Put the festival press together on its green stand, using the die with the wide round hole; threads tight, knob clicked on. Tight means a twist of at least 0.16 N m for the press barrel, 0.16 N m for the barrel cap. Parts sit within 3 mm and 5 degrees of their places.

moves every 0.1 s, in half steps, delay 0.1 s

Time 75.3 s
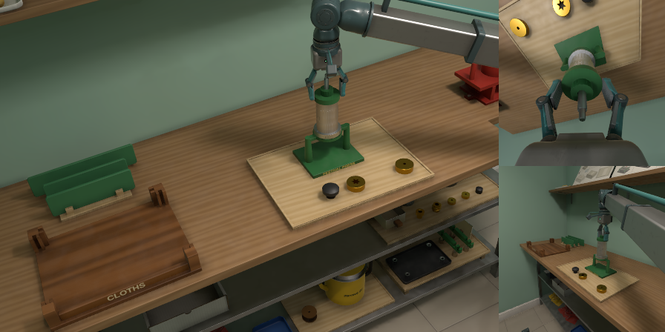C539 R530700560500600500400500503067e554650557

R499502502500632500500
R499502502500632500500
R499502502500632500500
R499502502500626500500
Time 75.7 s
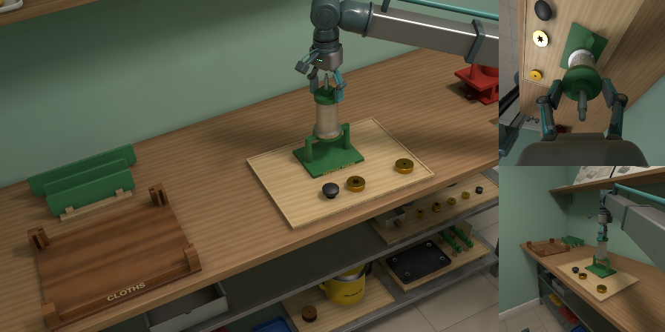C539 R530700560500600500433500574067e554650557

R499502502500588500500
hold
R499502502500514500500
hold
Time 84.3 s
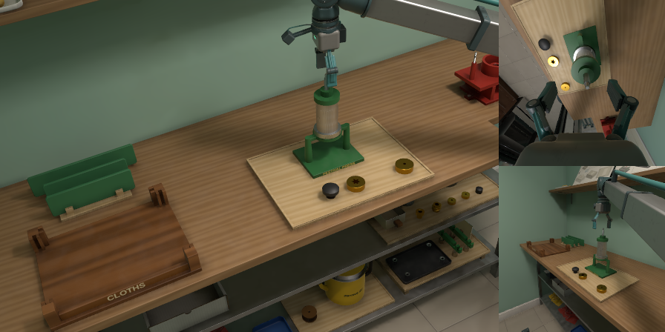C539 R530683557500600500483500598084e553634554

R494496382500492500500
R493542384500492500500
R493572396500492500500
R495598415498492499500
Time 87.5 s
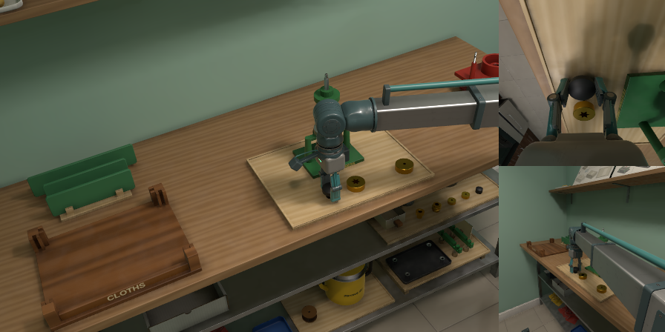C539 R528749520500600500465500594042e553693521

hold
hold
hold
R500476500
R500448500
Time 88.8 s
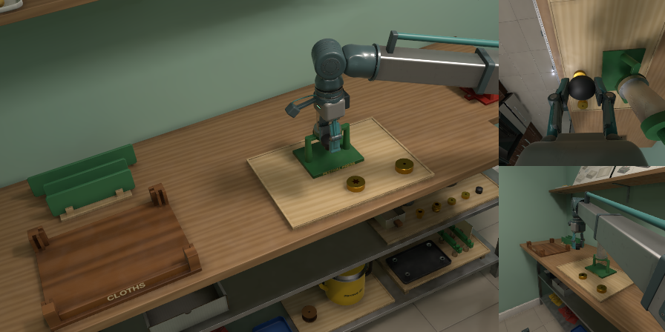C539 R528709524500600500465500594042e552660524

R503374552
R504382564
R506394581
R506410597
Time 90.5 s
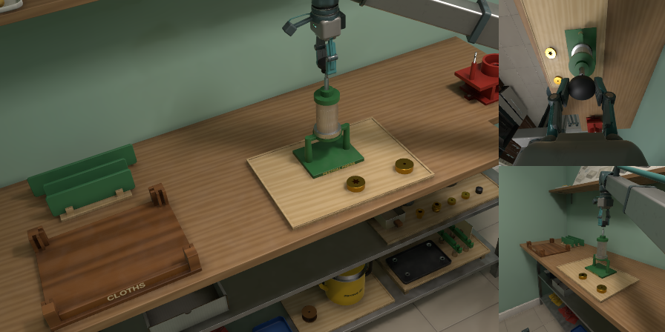C539 R530680560500600500465500594042e553630557

R500522500
R500516500
R500510500
R500508500
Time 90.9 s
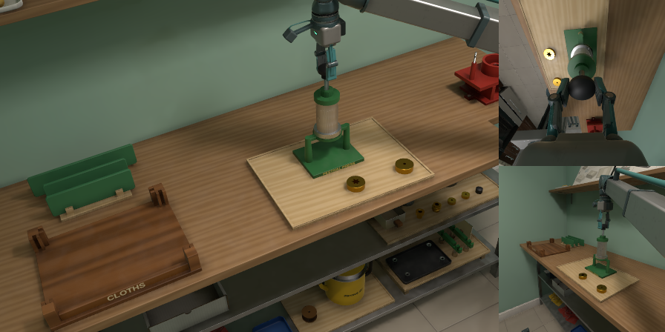C539 R530683560500600500465500594042e554634557

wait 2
R500512500
R500518500
R500522500
R500528500
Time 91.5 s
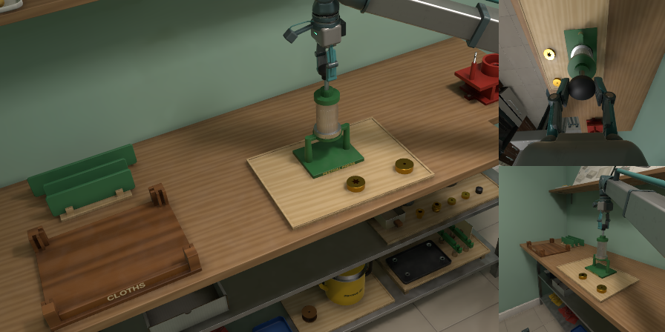C539 R530684560500600500465500594042e553635557

R500530500
R500530500
hold
R498532499
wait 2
R499516502
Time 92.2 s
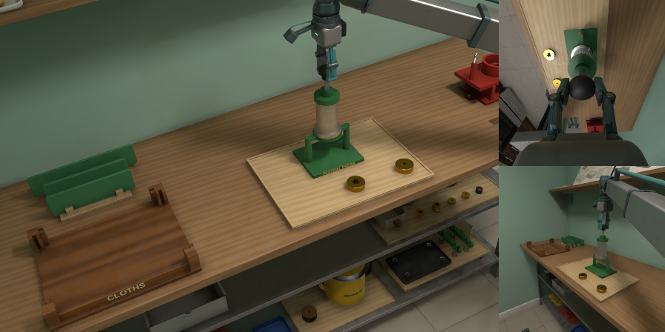C539 R530684560500600500465500594042e553635557

R499500502
R500484500
R500470500
R503460499
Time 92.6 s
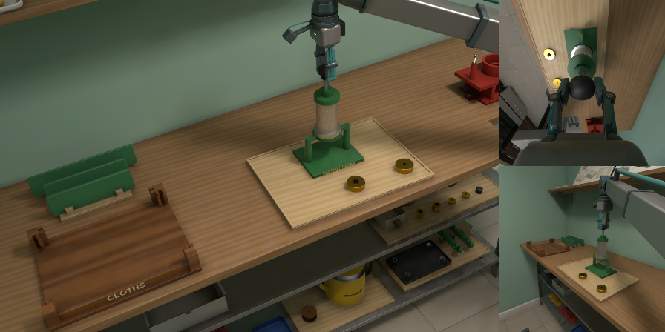C539 R530683560501600500465500594042e553635557

R500464500
R500480500
R500490500
hold
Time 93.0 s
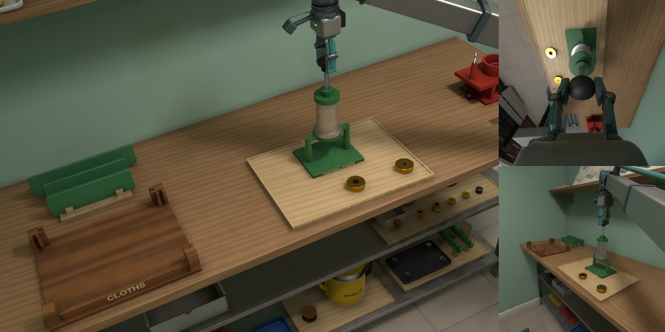C539 R530678560500600500465500594042e553629557

hold
hold
R500510500
R500522500
R500530500
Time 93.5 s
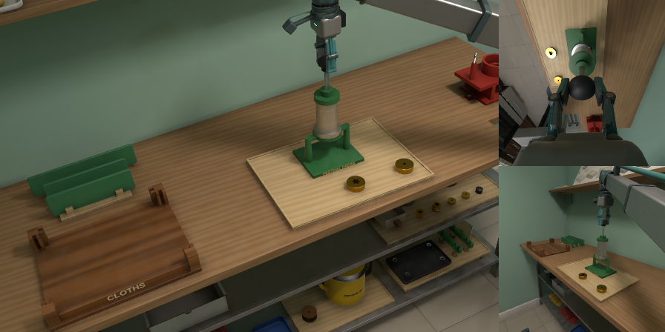C539 R530678560500600500465500594042e553629557

R500528500
R500520500
R500514500
R500508500
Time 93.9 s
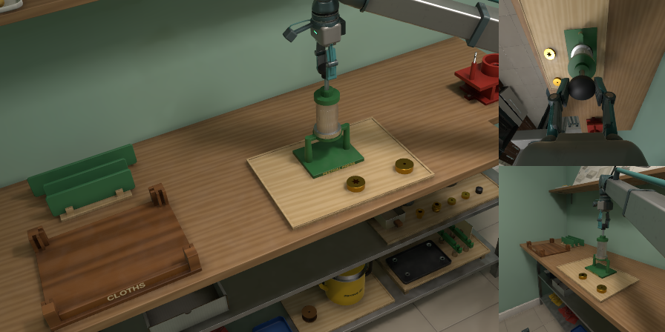C539 R530683560500600500465500594042e554634557

R500506500
hold
hold
R500502500500500500528
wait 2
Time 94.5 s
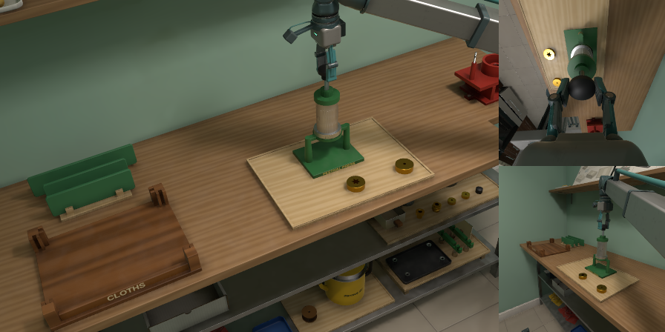C539 R530684560500600500465500594042e554635557

hold
hold
hold
hold
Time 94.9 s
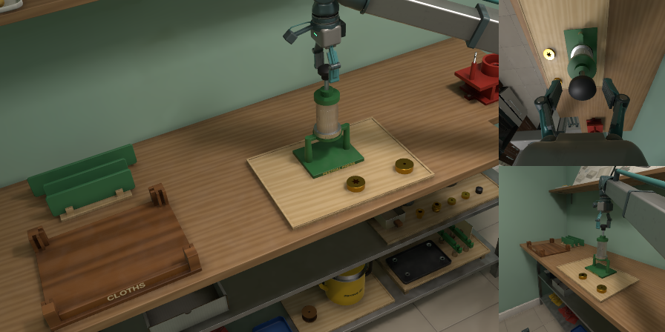C539 R530684560500600500465500594070e554635557

hold
R500490500500500500526
R500468500
R500440500
R500412500
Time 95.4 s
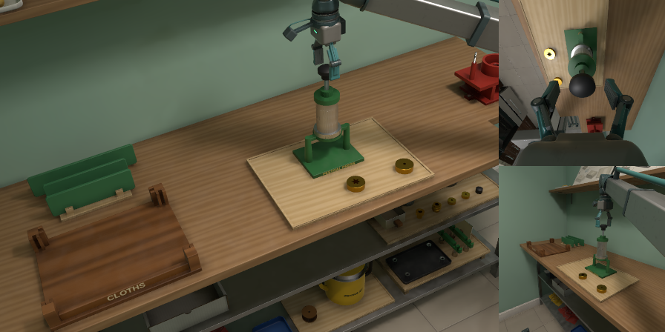C539 R530681560500600500465500594082e554633557

R500404500
R500408500
R500432500
R500462500
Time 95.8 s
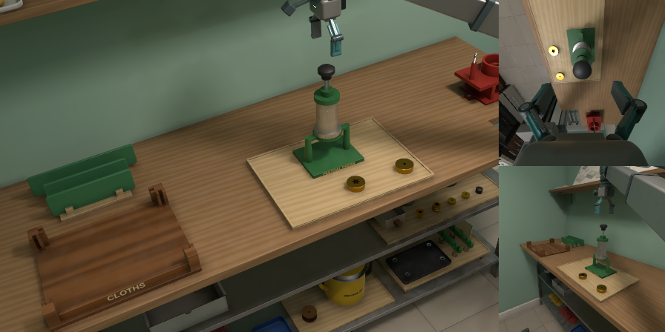C539 R530665560500600500465500594096e553619557

hold
hold
hold
hold
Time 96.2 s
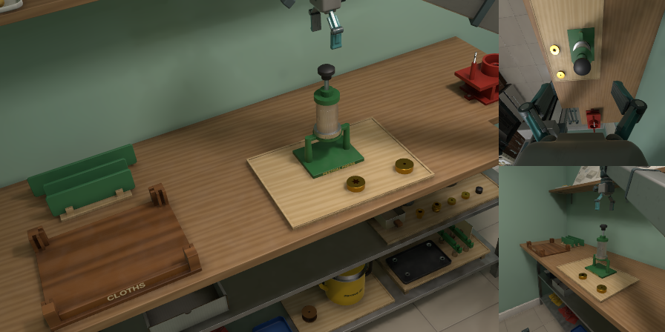C539 R530662560500600500465500594096e553615557

hold
hold
hold
hold
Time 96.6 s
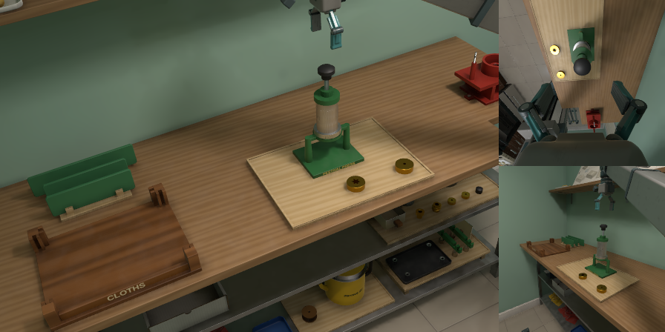C539 R530662560500600500465500594096e553615557

hold
hold
hold
hold
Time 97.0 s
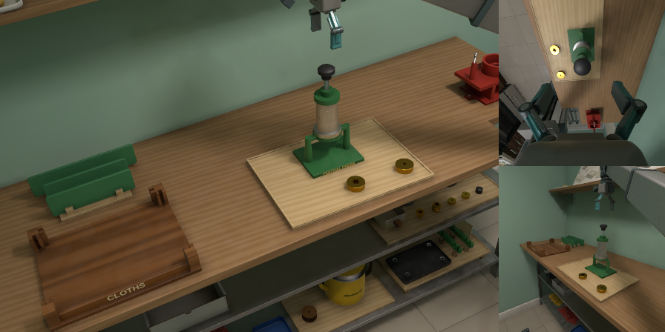C539 R530662560500600500465500594096e553615557

done
